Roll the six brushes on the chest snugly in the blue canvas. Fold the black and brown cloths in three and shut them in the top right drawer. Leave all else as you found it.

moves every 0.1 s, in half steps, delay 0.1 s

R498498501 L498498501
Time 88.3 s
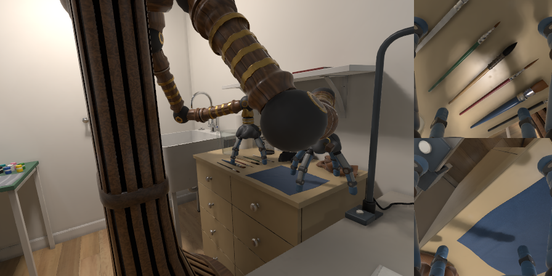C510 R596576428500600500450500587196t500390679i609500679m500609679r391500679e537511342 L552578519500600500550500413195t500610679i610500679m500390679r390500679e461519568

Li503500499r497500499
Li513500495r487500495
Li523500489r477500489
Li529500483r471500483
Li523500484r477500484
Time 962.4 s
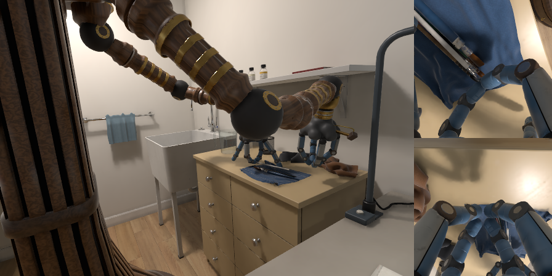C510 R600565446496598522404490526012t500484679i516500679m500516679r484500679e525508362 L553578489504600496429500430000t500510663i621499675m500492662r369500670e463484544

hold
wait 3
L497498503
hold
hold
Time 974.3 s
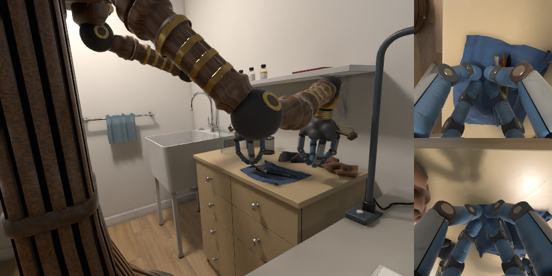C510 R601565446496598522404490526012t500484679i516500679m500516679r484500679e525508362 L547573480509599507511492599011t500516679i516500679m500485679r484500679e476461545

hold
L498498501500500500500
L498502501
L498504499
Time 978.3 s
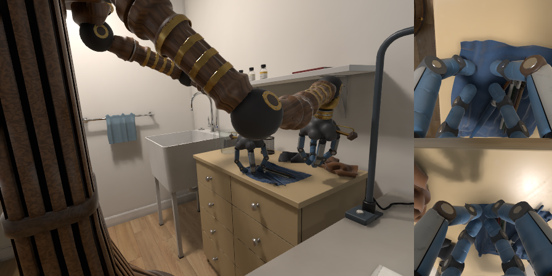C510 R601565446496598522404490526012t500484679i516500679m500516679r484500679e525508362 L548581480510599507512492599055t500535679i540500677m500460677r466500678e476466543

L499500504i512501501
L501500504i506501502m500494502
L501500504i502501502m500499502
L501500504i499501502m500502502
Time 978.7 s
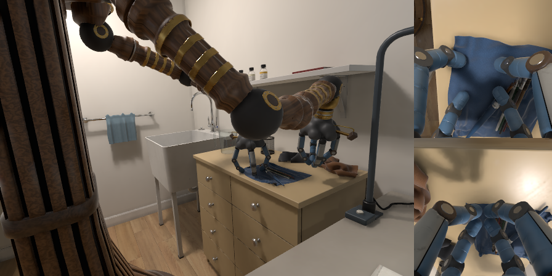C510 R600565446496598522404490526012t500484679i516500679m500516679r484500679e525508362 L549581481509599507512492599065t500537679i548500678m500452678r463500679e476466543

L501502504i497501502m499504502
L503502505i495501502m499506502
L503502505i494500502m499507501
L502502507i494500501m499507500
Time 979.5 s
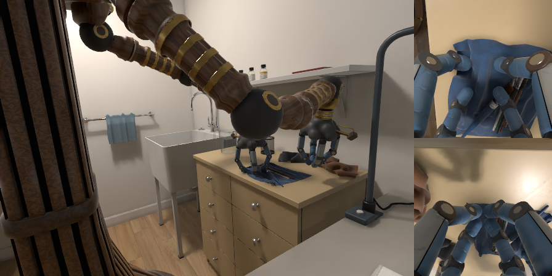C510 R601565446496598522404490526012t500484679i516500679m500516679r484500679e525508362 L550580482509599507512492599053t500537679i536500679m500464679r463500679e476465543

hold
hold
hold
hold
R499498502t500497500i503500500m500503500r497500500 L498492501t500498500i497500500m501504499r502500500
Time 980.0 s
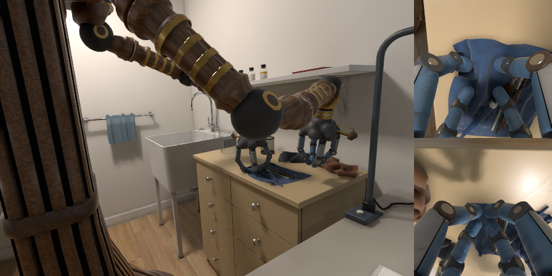C510 R600565446496598522404490526012t500484679i516500679m500516679r484500679e525508362 L550580482509599507512492599052t500536679i535500679m499465679r463500679e476465543

R503498503t500491500i509500500m500509500r492500500 L498484501t500495500m501503500r504500500e504488501
R507496504501500498500t500486500i514500500m500514500r486500500 L496474501r504500500e505482504
R508496502t500487500i513500500m500514500r487500500 L494470498500502500500t500499500i497500499m500502499r501500500
R508498502 L495474496499508502500t500497498i492500497m500508497r506500498
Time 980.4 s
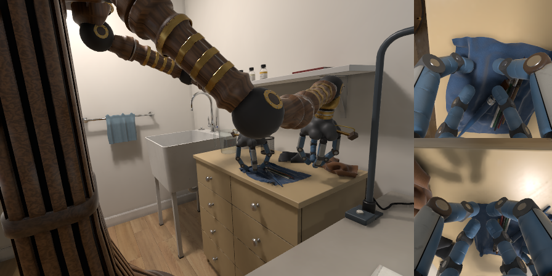C510 R602565447496598522404491525036t500471679i527500678m500527678r473500679e526508362 L550576482510599507513492599044t500532679i532500679m500468679r466500679e476462544

R509498505501502498500 L500478494499516504500t500499500i499500500m499500500r502500500
R511498505 L508482488497522503500t500500501m500498501
R509498505501500498500r499500500 L514484479497526503500t500501501
R509498505501500496500 L519486470498528506500
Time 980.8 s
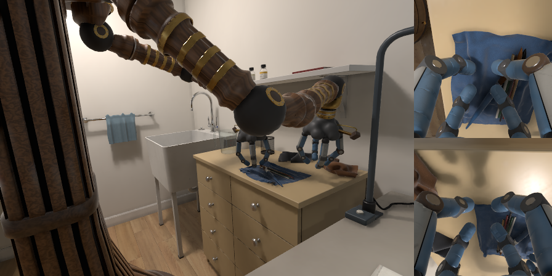C510 R605565447497597522404491526044t500468679i531500678m500532678r469500679e528506363 L551573479508600505525493596043t500532679i530500679m500469679r468500678e478460543

R507498504 L520490466498530506500
R505498504 L521492463496530505500e526496460
R503496503 L523492463497528503500e527496458
L524494467497526503500e525502457
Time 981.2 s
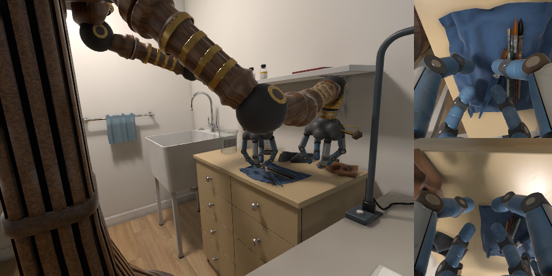C510 R607565448498597523404492526045t500468679i531500678m500532678r468500679e529505364 L557571471504600501549497587044t500532679i531500679m500468679r468500679e483458535

R498498499 L522498469499522504500
L520502468499518502500
L519506470499516502500
L518508474499512502500
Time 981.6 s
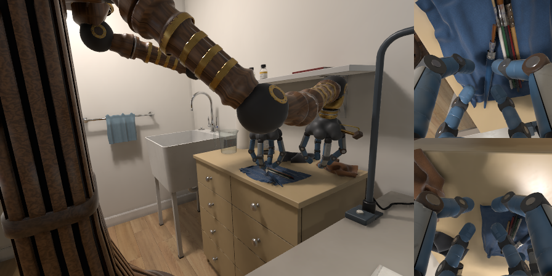C510 R607565448499597523404492526045t500468679i531500678m500532678r468500679e529506364 L561571464502600500560499580044t500532679i531500679m500468679r468500679e488460526

L515508477499510502500
L509508482500508500500
L506504487500506500500
L502500494
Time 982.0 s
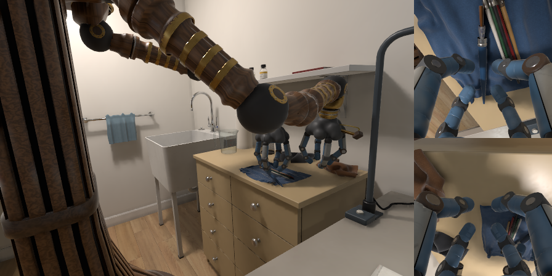C510 R607565448499597523404493526045t500468679i531500678m500532678r468500679e529506364 L565573459499600500567501575044t500532679i531500679m500468679r468500679e490462519

hold
L498498501
hold
hold
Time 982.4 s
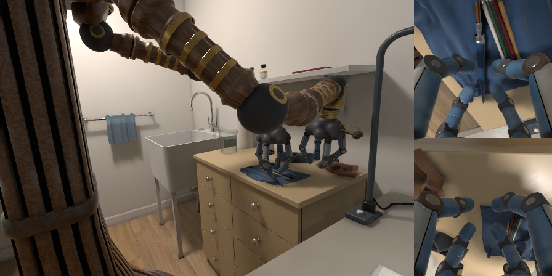C510 R607565448499597523404493526045t500468679i531500678m500532678r468500679e529506364 L565573459500600500567501574044t500532679i531500679m500468679r468500679e490462519

L498502501
L496506501
L494510500500498500500
L493514502500496500500e501506490
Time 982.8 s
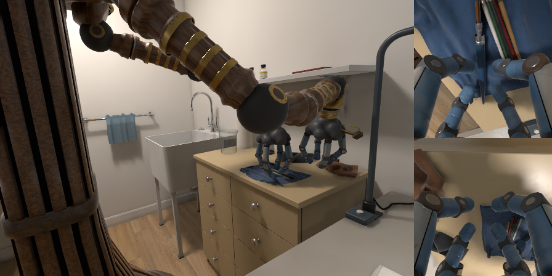C510 R607565448499597523404493526045t500468679i531500678m500532678r468500679e529506364 L565575459499600500566501575044t500532679i531500679m500468679r468500679e490463519

L495516503500496500500
L496514501501496498500
L496516499
L496516501500498500500
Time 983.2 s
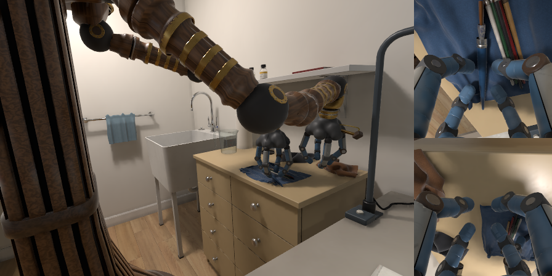C510 R607565448499597523404493526045t500468679i531500678m500532678r468500679e529506364 L565579459500600500564500577044t500532679i531500679m500468679r468500679e490464518

L496512501
L498506501
L498502499
hold
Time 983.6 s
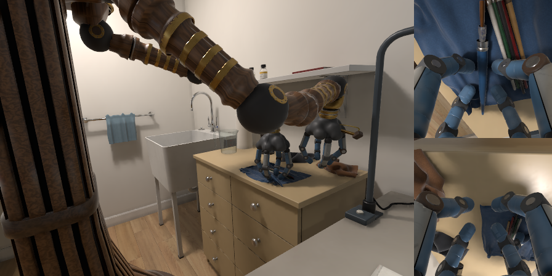C510 R607565448499597523404493526045t500468679i531500678m500532678r468500679e529506364 L565581459499600500564500577044t500532679i531500679m500468679r468500679e489466517

hold
hold
Lt500495500i495500500m500505500r504500500
hold
Lt500495500i495500500m500505500r504500500
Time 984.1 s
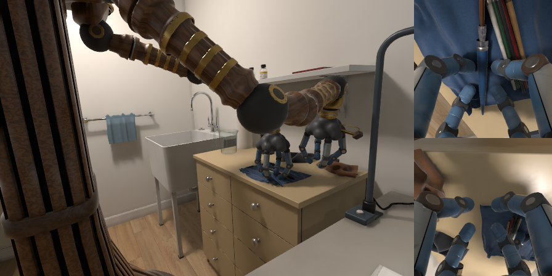C510 R607565448499597523404493526045t500468679i531500678m500532678r468500679e529506364 L565581459500600500564500577037t500528679i528500679m500471679r471500679e489466517

Lt500495500i495500500m500506500r505500500
Lt500495500i495500500m500505500
Lt500495500i495500500m500506500r505500500
Lt500495500i494500500m500506500r505500500
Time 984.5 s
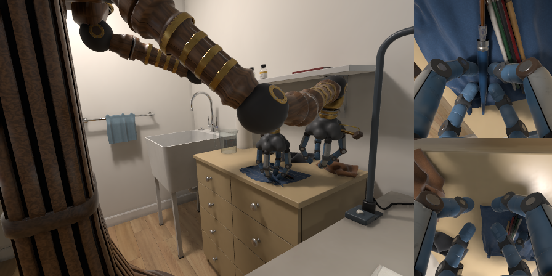C510 R607565448499597523404493526045t500468679i531500678m500532678r468500679e529506364 L565581459500600500564500577026t500523679i523500679m500477679r475500679e489466517

Lt500500499i499500500m500506500r505500500
Lt500501499m500506499r505500500
Lt500498499i496500498m500503498r502500499
Lt500494498i491500496m499506496r505499497
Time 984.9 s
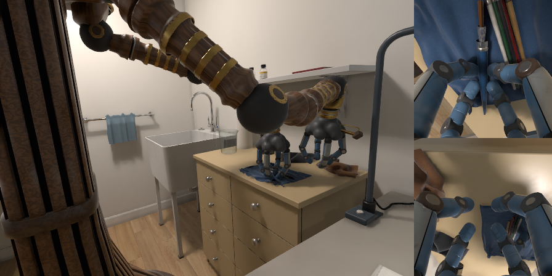C510 R607565448499597523404493526045t500468679i531500678m500532678r468500679e529506364 L565581459500600500564500577021t500523679i522500679m501482679r479501679e489466517

Lt500492498i490500496m499508496r507499496
hold
hold
Li494503497
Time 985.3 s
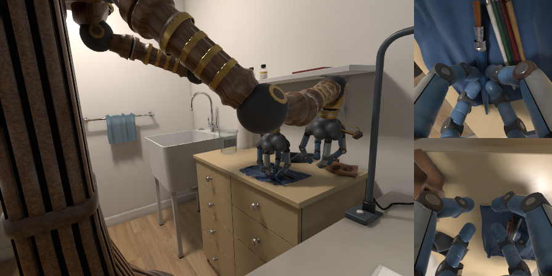C510 R607565448499597523404493526045t500468679i531500678m500532678r468500679e529506364 L565581459500600500564500577014t500519678i517497678m501485678r483502677e489465517

hold
hold
L496496501
L496490501
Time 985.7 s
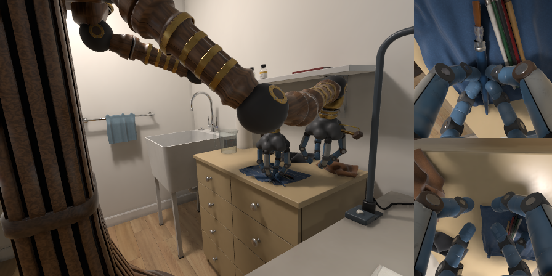C510 R607565448499597523404492526045t500468679i531500678m500532678r468500679e529506364 L565581459500600500564500577013t500518678i516497677m501485677r483502677e489465517

L498484501
L498480501
L498476501
L498478501
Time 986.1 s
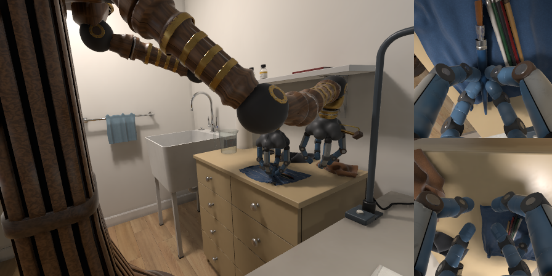C510 R607565448499597523404493526045t500468679i531500678m500532678r468500679e529506364 L565576459500600500564500577012t500517678i515497677m501486677r483502677e489464519

L498482501
L496486499
L498490499
hold
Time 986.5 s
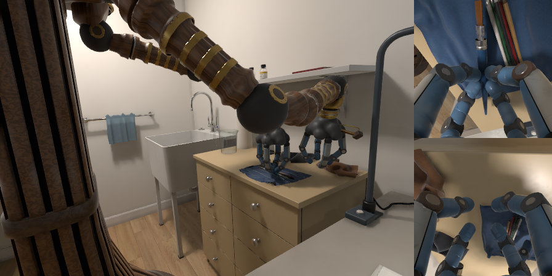C510 R607565448499597523404493526045t500468679i531500678m500532678r468500679e529506364 L565574459500600500564500577012t500517678i515497677m501486677r483502677e490462519

hold
L496498501
hold
L498494506500496500500
L503492511500490500500e501494498
L507490519498486499500e501494502
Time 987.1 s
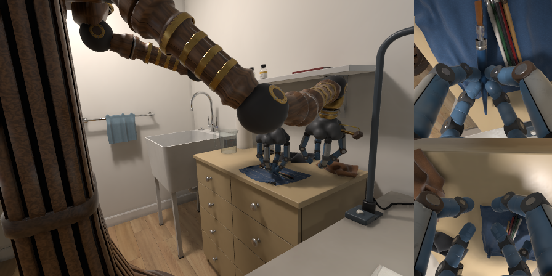C510 R607565448499597523404493526045t500468679i531500678m500532678r468500679e529506364 L565574460499600500562500578012t500517678i515497677m501486677r483502677e490461520

L510488524500482500500
L511490528500480500500
L512494529500478500500
L516500532500478500500
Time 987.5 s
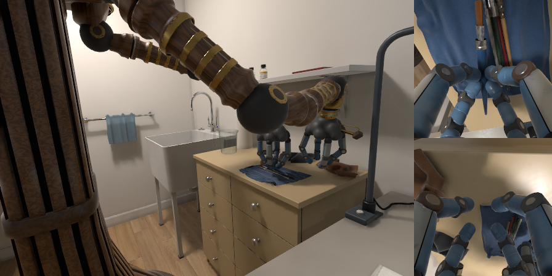C510 R607565448499597523404493526045t500468679i531500678m500532678r468500679e529506364 L568572465500600499550501586012t500517678i515497677m501486677r483502677e489461522

L518502530501478498500
L519504528501478498500
L516506523500480500500
L506512514500486500500
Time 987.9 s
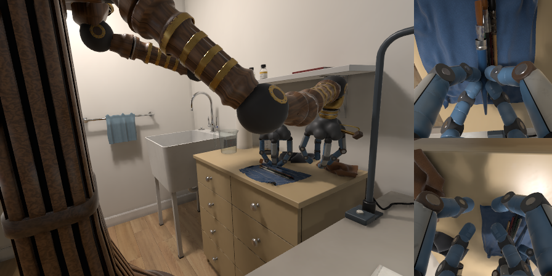C510 R607565448499597523404493526045t500468679i531500678m500532678r468500679e529506364 L572573472500600499535501594012t500517678i515497677m501486677r483502677e489463521

L499518504501492498500
L498518501
L498514501e506506481
hold
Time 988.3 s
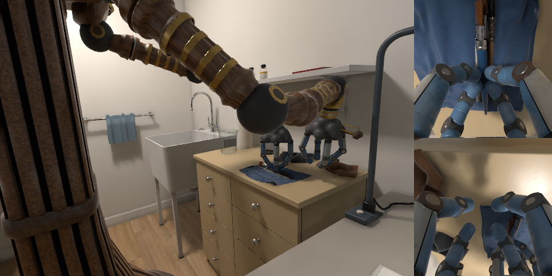C510 R607565448499597523404493526045t500468679i531500678m500532678r468500679e529506364 L573577473500600499530501595012t500517678i515497677m501486677r483502677e489464519

L498500499
hold
hold
hold
